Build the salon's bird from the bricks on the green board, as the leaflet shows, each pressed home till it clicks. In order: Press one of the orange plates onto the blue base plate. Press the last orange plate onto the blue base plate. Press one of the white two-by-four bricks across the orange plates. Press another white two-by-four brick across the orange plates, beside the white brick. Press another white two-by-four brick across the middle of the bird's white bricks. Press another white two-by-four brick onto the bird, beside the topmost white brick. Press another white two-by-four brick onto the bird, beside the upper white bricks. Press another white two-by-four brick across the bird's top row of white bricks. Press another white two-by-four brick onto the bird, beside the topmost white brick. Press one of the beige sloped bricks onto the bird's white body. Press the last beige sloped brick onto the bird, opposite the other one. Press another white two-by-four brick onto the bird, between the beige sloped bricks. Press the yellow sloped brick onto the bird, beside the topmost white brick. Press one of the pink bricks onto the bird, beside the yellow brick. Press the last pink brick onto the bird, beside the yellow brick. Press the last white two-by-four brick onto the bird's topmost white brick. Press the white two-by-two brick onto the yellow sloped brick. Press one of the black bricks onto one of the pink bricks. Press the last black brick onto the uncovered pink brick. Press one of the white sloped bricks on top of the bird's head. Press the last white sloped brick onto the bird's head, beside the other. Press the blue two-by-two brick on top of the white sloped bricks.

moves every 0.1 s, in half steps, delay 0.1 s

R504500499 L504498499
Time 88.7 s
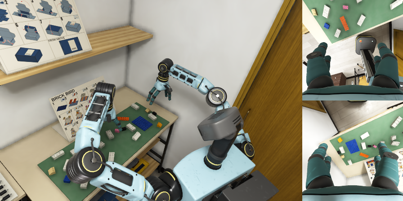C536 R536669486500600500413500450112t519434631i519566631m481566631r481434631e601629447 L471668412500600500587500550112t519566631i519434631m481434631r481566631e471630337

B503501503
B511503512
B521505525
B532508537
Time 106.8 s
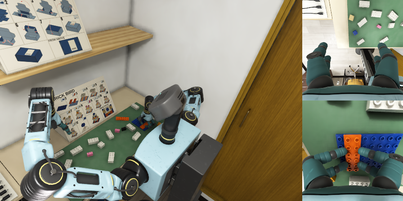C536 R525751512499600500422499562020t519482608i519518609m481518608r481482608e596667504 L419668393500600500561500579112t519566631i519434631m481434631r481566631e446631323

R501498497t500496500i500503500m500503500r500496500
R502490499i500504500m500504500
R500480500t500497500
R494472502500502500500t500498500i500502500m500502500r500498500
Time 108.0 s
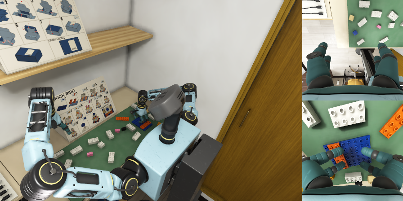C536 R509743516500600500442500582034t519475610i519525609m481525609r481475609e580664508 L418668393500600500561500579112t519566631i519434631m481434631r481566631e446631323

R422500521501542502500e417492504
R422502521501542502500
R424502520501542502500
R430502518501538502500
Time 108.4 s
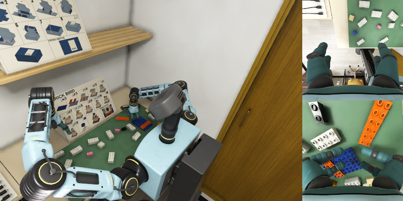C536 R495743520500600499465501594034t519475610i519525609m481525609r481475609e565663508 L418668393500600500561500579112t519566631i519434631m481434631r481566631e446630323

R439502515503534501500
R451502513503528501500
R463502511503522501500
R475502507501514502500
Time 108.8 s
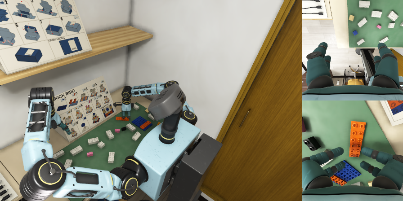C536 R485744523501600500485500599034t519475610i519525609m481525609r481475609e555665507 L418668393500600500561500579112t519566631i519434631m481434631r481566631e446630323

R482500504501510502500
hold
R498500501
hold
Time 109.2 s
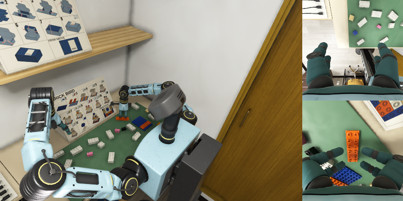C536 R482744524500600500491500600034t519475610i519525609m481525609r481475609e553665506 L418668393500600500561500579112t519566631i519434631m481434631r481566631e446630323

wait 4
R504498501
hold
hold
hold
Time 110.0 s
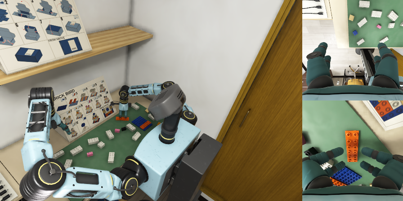C536 R482744524500600500491500600034t519475610i519525609m481525609r481475609e553665506 L418668393500600500561500579112t519566631i519434631m481434631r481566631e446630323

hold
R499508496
R498516494
R499528496
R499534498
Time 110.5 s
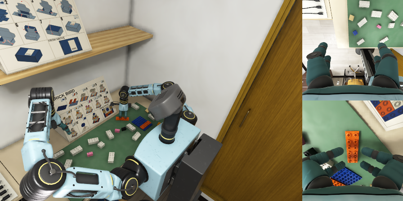C536 R482746523500600500491500600034t519475610i519525609m481525609r481475609e552666506 L418668393500600500561500579112t519566631i519434631m481434631r481566631e446630323

R502532499
R502526499t500504500i500495500m500495500r500505500
R502516499
Rt500505500i500495500m500495500r500505500
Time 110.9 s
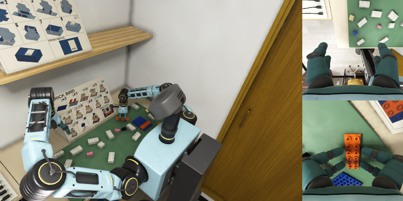C536 R481752523500600500491500600030t519477610i519523609m481523609r481477609e551669506 L418668393500600500561500579112t519566631i519434631m481434631r481566631e446630323

Rt500506500i500495500m500495500r500505500
R501500497t500502499i500498499m500498499r500502499
Rt500503497i500495497m500495497r500505497
Rt500504498i500494497m500494497r500506497
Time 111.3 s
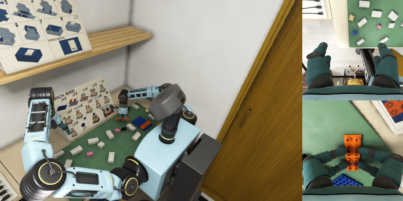C536 R481752523500600500491500600021t519482609i519518609m481518609r481482609e551669506 L418668393500600500561500579112t519566631i519434631m481434631r481566631e446630323

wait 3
R502500499t500503498
hold
R502498499
R502490499
R502480499
R504472499500498500500
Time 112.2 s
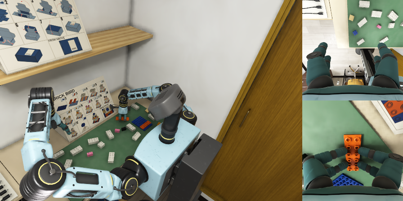C536 R481751523500600500491500600020t519482609i519518609m481518609r481482609e551668506 L418668393500600500561500579112t519566631i519434631m481434631r481566631e446630323

R510468499500494500500
R518472498500488500500
R527476497500482500500
R539484497500472500500
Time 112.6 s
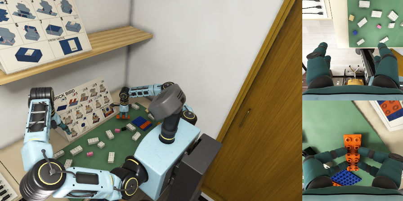C536 R484746523500600500485500599020t519482609i519518609m481518609r481482609e555666507 L418668393500600500561500579112t519566631i519434631m481434631r481566631e446630323

R549490496500464500500
R556494497500458500500
R560498496499458498500e549492506
R560500496499456498500e548492504
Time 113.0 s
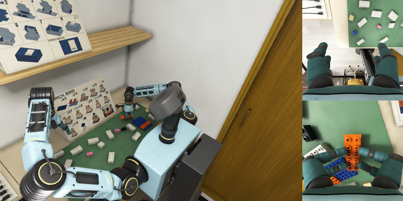C536 R493745523499600500462499593020t519482609i519518609m481518609r481482609e564665508 L419668393500600500561500579112t519566631i519434631m481434631r481566631e446630323

R561502494499456498500
R559502494500456500500
R560504496500458500500
R556504496500460500500
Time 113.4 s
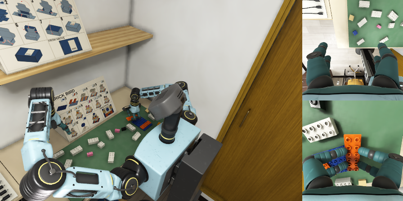C536 R503745522499600500439499579020t519482609i519518609m481518609r481482609e574664509 L418668393500600500561500579112t519566631i519434631m481434631r481566631e446630323

R549506496499464498500
R539504497499470498500
R531504498499476498500
R523502498500484500500
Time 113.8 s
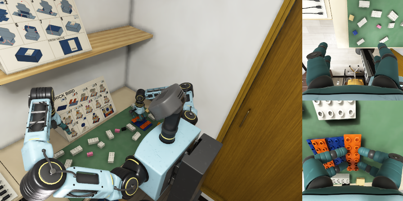C536 R510746522500600500424500566020t519482609i519518609m481518609r481482609e581665508 L419668393500600500561500579112t519566631i519434631m481434631r481566631e446630323

R516500497500490500500
hold
hold
hold
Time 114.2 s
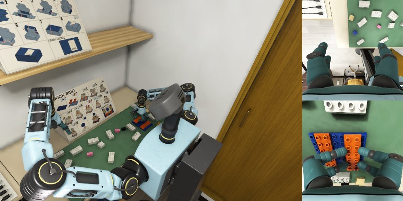C536 R512747522500600500422500562020t519482609i519518609m481518609r481482609e583665508 L419668393500600500561500579112t519566631i519434631m481434631r481566631e446630323

R502504499
R504510499
R504514499
R502512499
R502510499
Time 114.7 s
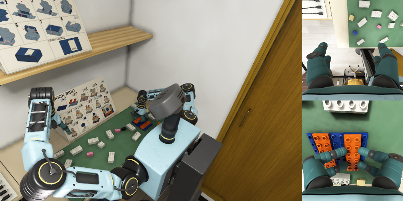C536 R513749522500600500422500562020t519482609i519518609m481518609r481482609e583666508 L419668393500600500561500579112t519566631i519434631m481434631r481566631e446630323

R502508499
R501512497
R501518497
R501524497
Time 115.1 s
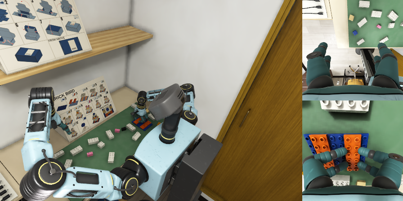C536 R513750522500600501422499562020t519482609i519518609m481518609r481482609e582666508 L419668393500600500561500579112t519566631i519434631m481434631r481566631e446630323

R502530499
R502534499
R502536499
R502532499
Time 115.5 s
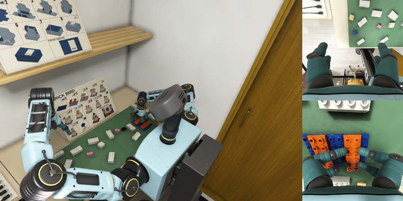C536 R512751522499600501422499562020t519482607i519518608m481518608r481482608e582667508 L419668392500600500561500579112t519566631i519434631m481434631r481566631e446630323

R502528499
R502516499t500503500i500495499m500495499r500505499
R502502499
R502500499
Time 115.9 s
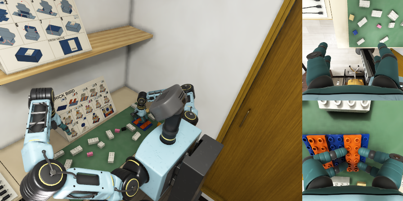C536 R512751522500600500422499562020t519482608i519518608m481518608r481482608e582667508 L419668392500600500561500579112t519566631i519434631m481434631r481566631e446630323

hold
hold
hold
hold
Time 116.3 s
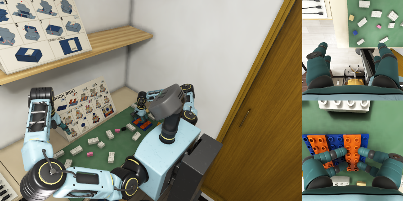C536 R512751522500600500422500562020t519482609i519518609m481518609r481482609e582667508 L418668393500600500561500579112t519566631i519434631m481434631r481566631e446630323

R501500497i500496498m500496498r500505498
Rt500501499i500499499m500499499r500502499
R501498497t500499500i500501500m500501500r500499500
Rt500496500i500503500m500503500r500496500
R501490497i500504500m500504500
R501480497t500497500
R497470492500502500500r500498500
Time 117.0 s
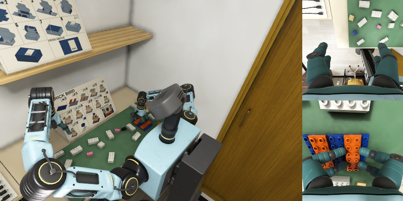C536 R512750521500600500422500562027t519478609i519521609m481521609r481479609e583666508 L418668393500600500561500579112t519566631i519434631m481434631r481566631e446630323

R492464484500504500500t500499500i500502500
R484460474500506500500m500501500e494482500
R483462468500506500500
R486468473500506500500
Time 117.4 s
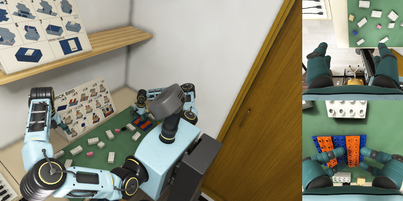C536 R511744519500600500423500564030t519477609i519523609m481523609r481477609e583664508 L419668393500600500561500579112t519566631i519434631m481434631r481566631e446630323

R492476482
hold
R501494496
hold
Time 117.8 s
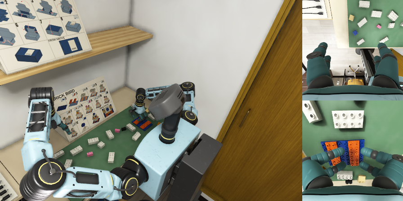C536 R509740516500600500425500566030t519477609i519523609m481523609r481477609e582663508 L419668393500600500561500579112t519566631i519434631m481434631r481566631e446630323

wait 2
Rt500498503i500501503m500502503r500498503
Rt500489513i500510513m500511513r500489513
Rt500476520i500526521m500526521r500473521
Rt500464518i500534519m500534519r500465519
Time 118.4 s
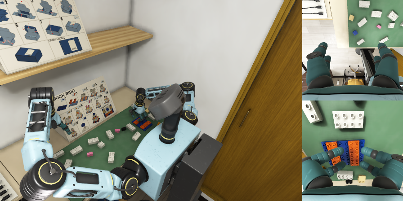C536 R509740516500600500425500566043t519470618i519529617m481529617r481471617e582663508 L419668393500600500561500579112t519566631i519434631m481434631r481566631e446630323

Rt500470509i500531510m500531510r500469510
Ri500517503m500517503r500483503
Rt500494499i500510499m500510499r500491499
hold
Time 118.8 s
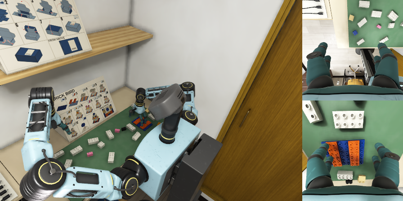C536 R509740516500600500425500566111t519435631i519562632m481562632r481437632e582663508 L419668393500600500561500579112t519566631i519434631m481434631r481566631e446630323

Rt500499500i500503500
R499498496t500512500i500488500m500488500r500512500
R494498489
R488496477t500511500m500488500r500512500
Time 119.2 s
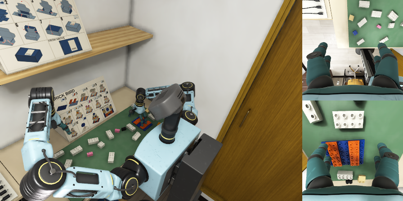C536 R509740516500600500425500566102t519441632i519560632m481559631r481441632e582663508 L419668393500600500561500579112t519566631i519434631m481434631r481566631e446630323

R481494464t500511500i500490500m500489500r500511500
R476494455t500502500i500498500m500498500r500502500
R475494453t500505501i500492501m500492501r500507501
R481496462t500504500i500496500m500496500r500504500
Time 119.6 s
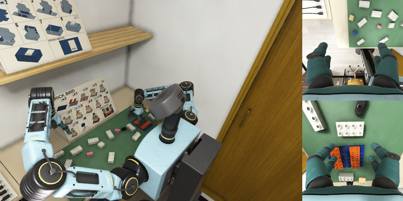C536 R505739510500600501425500566083t519451631i519550632m481549631r481451632e578662508 L419668393500600500561500579112t519566631i519434631m481434631r481566631e446630323

R486496471t500503499r500503499
R492498484t500502499i500498499m500498499r500502499
Rt500502500i500495500m500495500r500504500
Rt500501500i500499500m500499500r500501500
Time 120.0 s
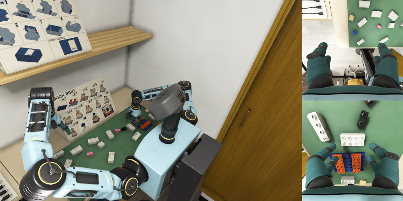C536 R503739505500600500425500566075t519455631i519545631m481545631r481455631e576662508 L418668393500600500561500579112t519566631i519434631m481434631r481566631e446630323

R501498497m500501500
Rr500499500
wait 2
R500508500
R499516498
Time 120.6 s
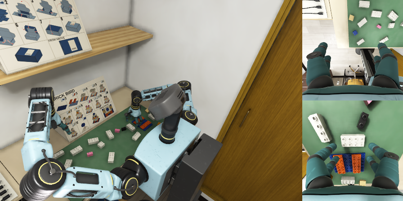C536 R503739505500600500425500566073t519456631i519544632m481544631r481456631e576662508 L419668393500600500561500579112t519566631i519434631m481434631r481566631e446630323

R499528498
R499532498
R502532499
R502524499t500506500i500495500m500495500r500505500
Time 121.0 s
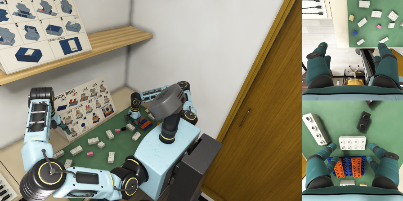C536 R502744505500600500425500566073t519456631i519544632m481545631r481456631e574664509 L418668393500600500561500579112t519566631i519434631m481434631r481566631e446630323

R502514499t500512500i500489500m500489500r500511500
R501508497t500512500m500489500r500511500
Rt500508500i500494500m500488500r500511500
Rt500499500i500502500m500488500r500512500
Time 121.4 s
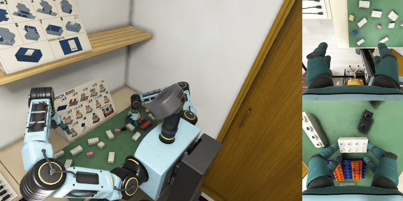C536 R502746505500600500425500566060t519464631i519540632m481534631r481467631e574664509 L419668393500600500561500579112t519566631i519434631m481434631r481566631e446630323

R502500499t500505499i500491499m500493499r500507499
Rt500516497i500474495m500481494r500520494
Rt500527493i500459488m500469487r500531487
Rt500528492i500457486m500470486r500530486
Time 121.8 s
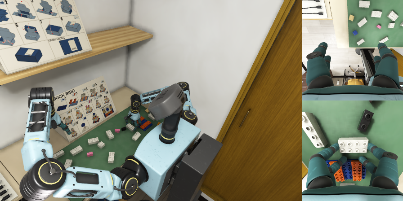C536 R502747505500600500425500566058t519465631i519539631m481513627r481487627e574664509 L418668393500600500561500579112t519566631i519434631m481434631r481566631e446630323

Rt500532491i500453483m500478489r500521489
Rm500487494r500513494
Rt500531491m500488494
hold
R502490499
R502478499
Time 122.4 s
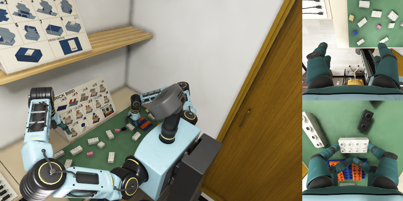C536 R502746505500600500425500566057t519466630i519539631m481506624r481495625e574664509 L418668393500600500561500579112t519566631i519434631m481434631r481566631e446630323

R505466502e504486499
R513462506500498500500e512484498
R531464523
R552470539500496500500
